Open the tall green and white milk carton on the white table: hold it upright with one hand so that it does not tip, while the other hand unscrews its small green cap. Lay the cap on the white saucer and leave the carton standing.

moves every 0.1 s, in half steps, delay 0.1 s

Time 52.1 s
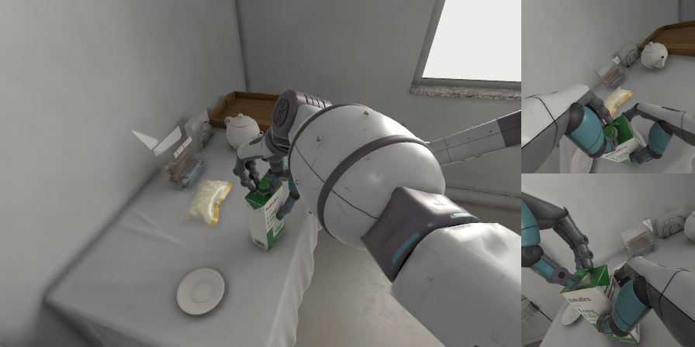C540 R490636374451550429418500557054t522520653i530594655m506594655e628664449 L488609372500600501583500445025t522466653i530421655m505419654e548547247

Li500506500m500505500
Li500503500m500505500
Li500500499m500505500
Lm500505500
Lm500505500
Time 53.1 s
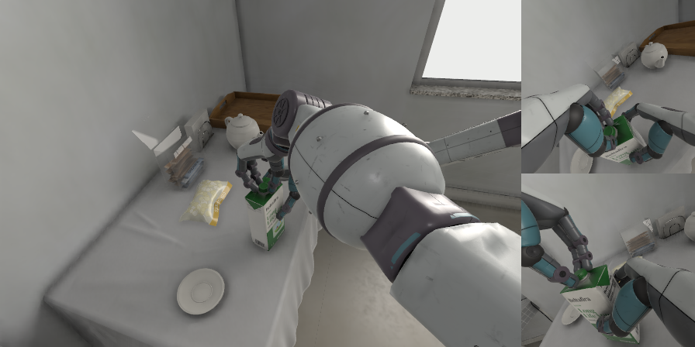C540 R490636374450550429418500557054t522520653i530594655m506594655e628664449 L488609372500600500584500446018t522465653i530425654m505428654e548547247

L500498500498454500500t501483495i499511496m501507497
L500498502498422500500e487484550
L498498502500400502500t502480494i500512496
L496498499498388502500t502478493i500514495m500508496
L498498500498384502500t503475492i499515495m500509496
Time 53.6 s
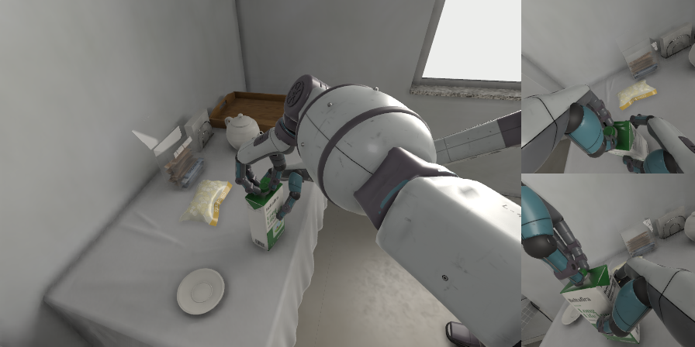C540 R490636374451550429418500557054t522520653i530594655m506594655e628664449 L488609372501600502600499510017t521464653i530426654m506428654e545543261

L500498500496382501500e485474627
L498496500496382501500m501509496e493470631
L498496500494384501500e498478628
L500498498494384499500e506474625
L500498498496384499500e515466622
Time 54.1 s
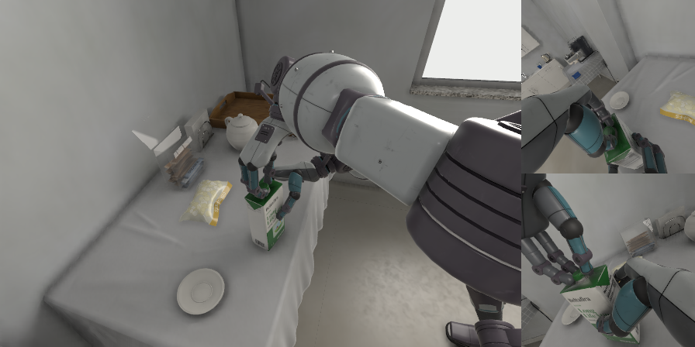C540 R490636374451550429418500557054t522520653i530594655m506594655e628664449 L488609371500600501543499590016t522464653i529426654m505428654e543538291

L500496498496384499500e519474609
L500496498496398499500e511496585
L498496500498426500500
L498496498498450500500e501512531
L500500498500462498500e502506523
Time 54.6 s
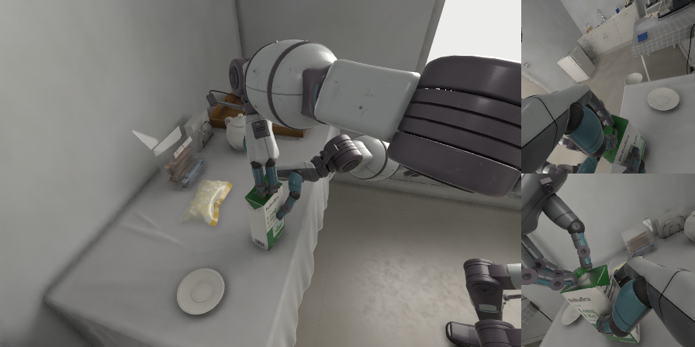C540 R490636374450550429418500557054t522520653i530594655m506594655e628664449 L488608371499600500465500594016t522464653i529425654m505428654e545536309

L502500500500464498500e518474538
L500494500500476500500e522462538
L500484500
L500486498500498500500t501478493m501508497
L498494498t500484495i500511496m501506497
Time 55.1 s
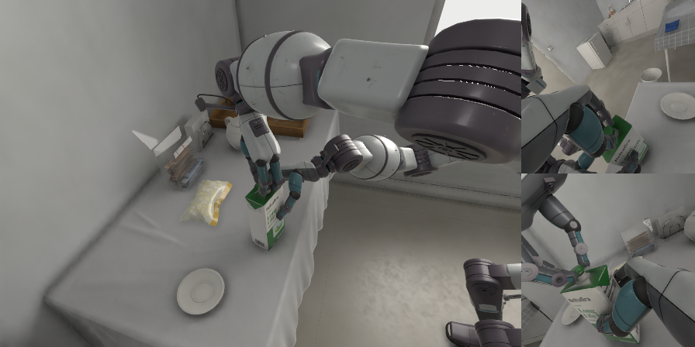C540 R490636374450550429418500557054t522520653i530594655m506594655e628664449 L488606371500600500452500588016t522464653i529425654m505428654e548531314

hold
hold
Rt502524496i499486498m500491498 L493484493500504500500
Rt501510499i500494499m500496499 L481470482500510500500
Rt500499500i501500500m500501500 L462466465500520500500
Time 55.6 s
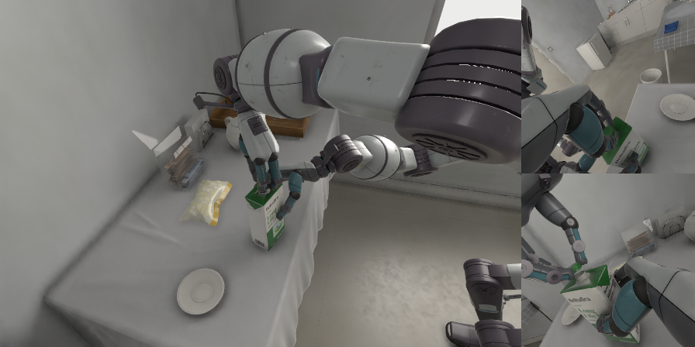C540 R490636375450550429418500557054t522520653i530594655m506594655e628664449 L486603369500600500455500589017t522464653i530426654m506428654e548530313

Ri500501500 L450476452500530500500e502486478
Rm500501500 L440488440500536500500e496492467
Rt500500499i500501500 L436498438500538500500t501481495i499512496e488508453
Rt500499500i500502500m500502500 L437510442500538500500t501478493i499513495m501507497e486514451
R502500502t500495500i500506500m500506500 L443526445500538502500t501475492i499515494m501508496
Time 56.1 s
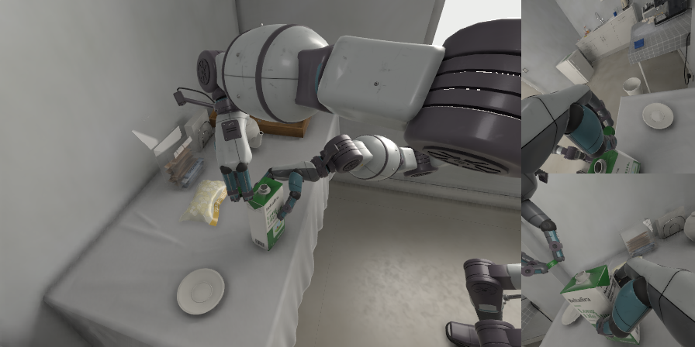C540 R490636375450550429418500557060t522517653i530597655m506597655e628664449 L472601355501600500483500599017t522464653i530426654m506428654e546531305

R510496514t500491500i500510499m500510499 L449540454500540502500
R519492528t500490500i500510500m500511500 L455552457500540502500
R531486544t500490500i500510500m500510500 L456560460500538502500e486530445
R540480558t500491500i500510500m500510500 L457562458502538502500e483536438
R545472565502500498500t500490500i500510500m500510500 L457562458502538502500e480550431
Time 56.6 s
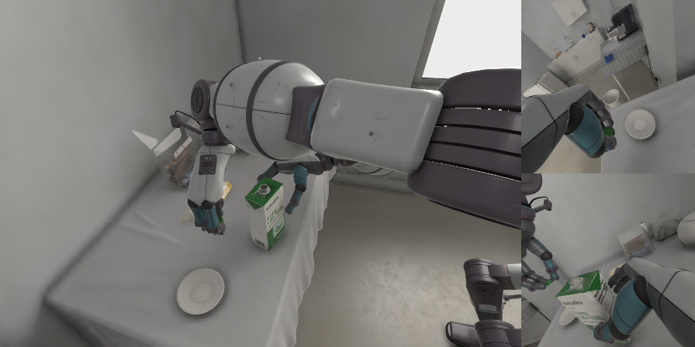C540 R496633383450550429418500557087t522504653i530611655m505611655e633663456 L459613344501600500517500599016t521464653i530426654m506428654e543537292

R547460567505500495500 L457560458502538502500e485544434
R542452558510498492500i500504500 L459564458500538502500e489544439
R536446551514498490500 L458566460500538502500e491550435
R527448541514498490500 L462574465502536500500e489552445
R523456532512500490500 L467578468502532500500e494542456
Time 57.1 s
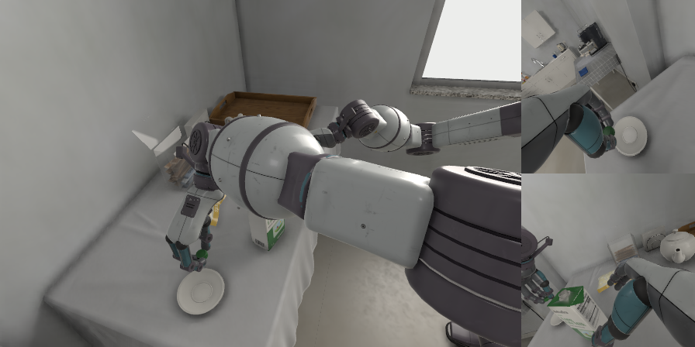C540 R506622397453559434418500557101t522497653i530618655m505618655e637652470 L449629334501600499548500588016t521464653i530426654m506428654e540549278

R515472521507500493500 L476574477502528502500e496532467
L483568483502522502500e497530473
L486556487502518502500
L490550488502514500500
L493526495t502478493i500513495m500507497
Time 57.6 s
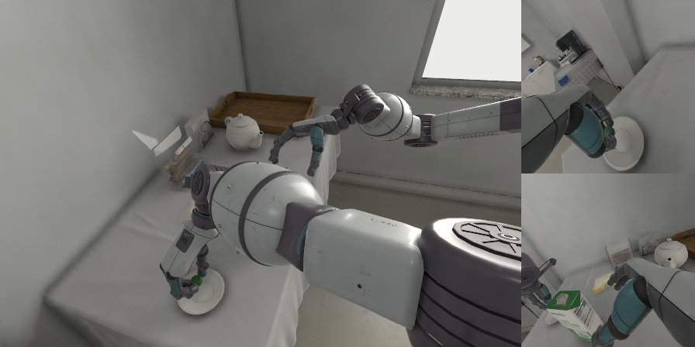C540 R508618400455562436418500557101t522497653i530618655m505618655e636648473 L444645329501600499564500577016t521464653i530426654m506428654e539556272

L498510498t502483496i500510497m500506498
hold
L502500500500500502500
hold
hold
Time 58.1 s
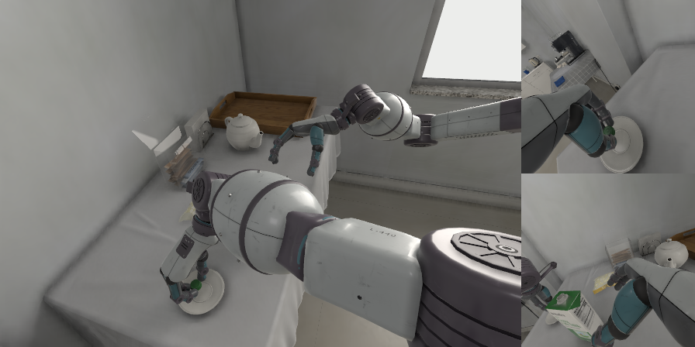C540 R508618400455562436418500557101t522497653i530618655m505618655e636648473 L443646329500600500565500576017t522464653i531426654m506427654e539557271

hold
L500500500
L500512500
L502530502e494532497
L503542505e495540495
L502542502t502482495i499512496
L502530502t502484495i499511496
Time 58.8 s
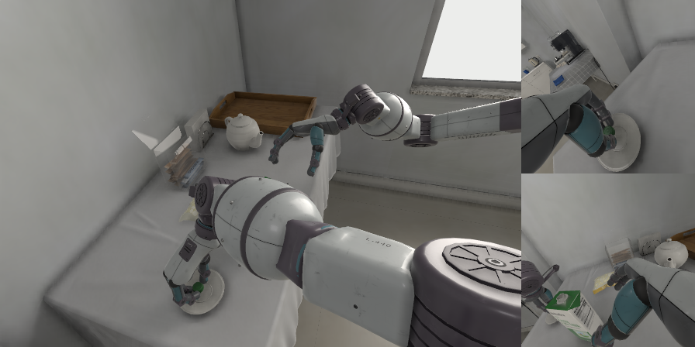C540 R508618400455562436418500557101t522497653i530618655m505618655e636648473 L444652329500600500565500576017t522464653i531426654m506427654e538563271

L504522503
L502514502
hold
hold
Lt502481494i499512495
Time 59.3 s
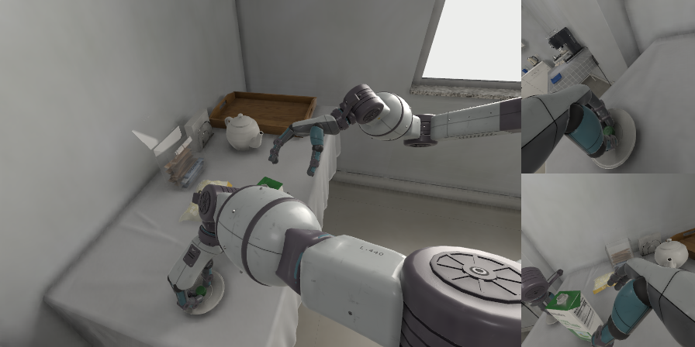C540 R508618400455562436418500557101t522497653i530618655m505618655e636648473 L444656330500600500564500576017t522464653i530426654m506428654e538565271

Lt502478494i499514495m501508497
Lt501489498i499507498m500504499
Lt500501500i500500501m500501500
Lm500499500
L500502500500498500500t500501500i500499500
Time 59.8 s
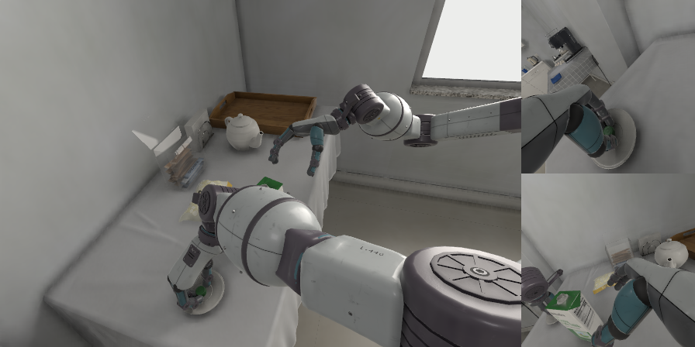C540 R508618400455562436418500557101t522497653i530618655m505618655e636648473 L444656330500600500564500576020t522466653i530425655m505427655e538565271

Lt500501500m500498500
Li500498500
Lt500505500i500494500m500494500
L500500500500498500500t500509500i500488500m500490499
Lt500514500i500482499m501482499
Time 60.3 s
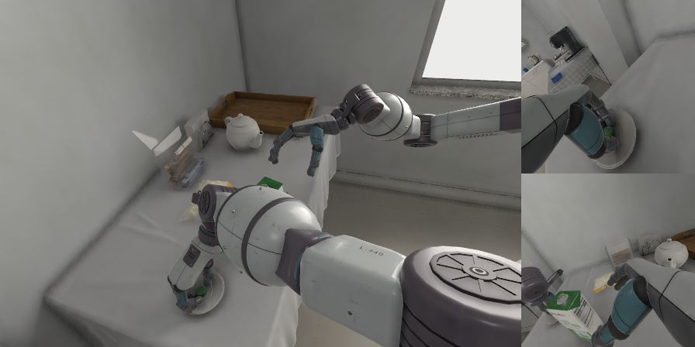C540 R508618400455562436418500557101t522497653i530618655m505618655e636648473 L444656330500600500563500577029t522470653i530419654m505421655e538565271

L498500500500498500500t500517500i500481499m500484500
L498502500t500517500i500482500m500487501
Lt500521500i500481501m500483501
L500498500t500520499i499482500m500482500
L502482500500504500500t500519499i499483500m500483499
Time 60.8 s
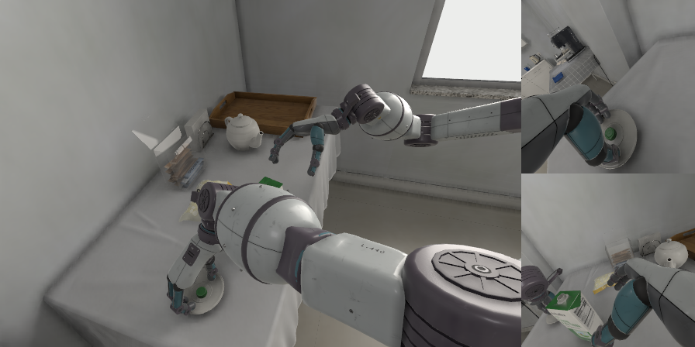C540 R508618400455562436418500557101t522497653i530618655m505618655e636648473 L444654330499600500563500578071t521489653i530397654m506398654e538564271

L504460499501506506500t500514499m500489499
L513432496501504514500t500498501i500503501m500502501e513454462
L523418496504500521500t500493501i501508501e519448453
L531420495505500527500t500488501m500505501e522450445
L532428493507500532500t500494500i500506500m500505500e525456441
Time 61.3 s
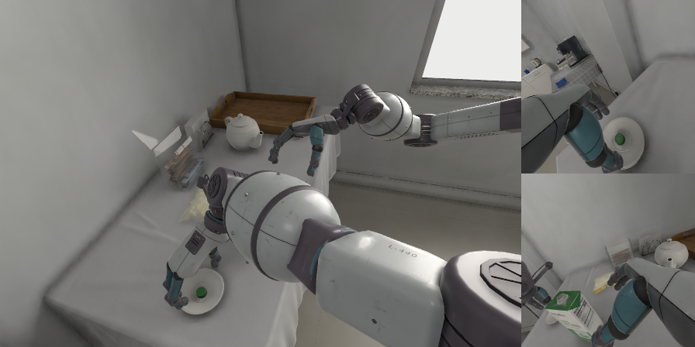C540 R508618400455562436418500557101t522497653i530618655m505618655e636648473 L448638329485599503564508576080t521494653i530394654m506393655e542554261

L532434491506500534500t500494500i500503500e525470437
R498500500 L532434493506500534500i500503500m500502499e521494439
L531438495507500532500t500488500i500508500m500504499e518504446
L523454496506500523500t500499500i500501500m500501500
Li500498500
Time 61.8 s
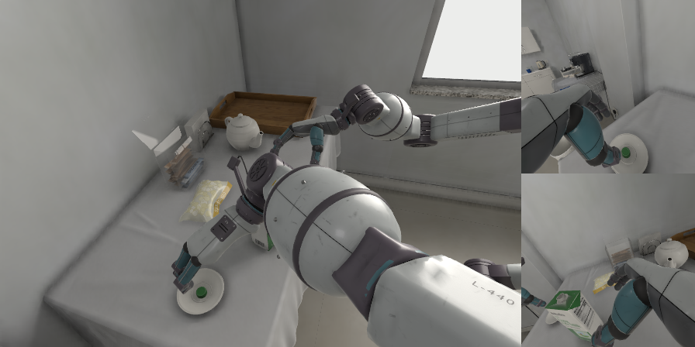C540 R508618400455562436418500557101t522497653i530618655m505618655e636648473 L454622328458590508560521577063t521483653i530401654m506398654e547551247

L500498500t500504500i500496500
Lm500499500
hold
hold
hold
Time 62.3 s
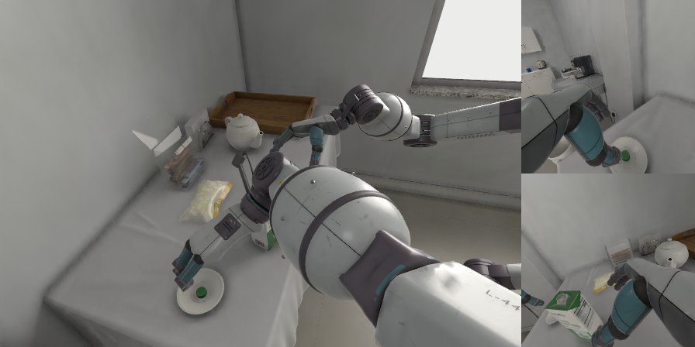C540 R508618400455562436418500557101t522497653i530618655m505618655e636648473 L454621328457590508560521577070t521487653i530397654m506397654e547551247

R500500500
hold
hold
hold
hold
hold
